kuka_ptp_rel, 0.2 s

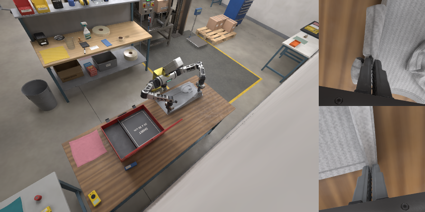R joints 129 56 -123 114 -76 78 -37, 419 -248 60, 13 0 -99, 99 -3 13, 4. L joints 133 49 -113 100 -67 91 -45, 443 236 162, 14 0 -99, -99 3 -14, 4. Torso joints 255. Base. Camera 995 -1129 1512, -39 46 -80, 63 76 13

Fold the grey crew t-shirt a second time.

R: PTP_REL {A1 0.14, A2 0.26, A3 0.02, A4 0.15, A5 0.00, A6 0.15, A7 -0.06}
R: GRIP(0.0)
L: PTP_REL {A1 0.18, A2 0.30, A3 0.11, A4 0.55, A5 0.02, A6 0.13, A7 0.31}
L: GRIP(5.5)
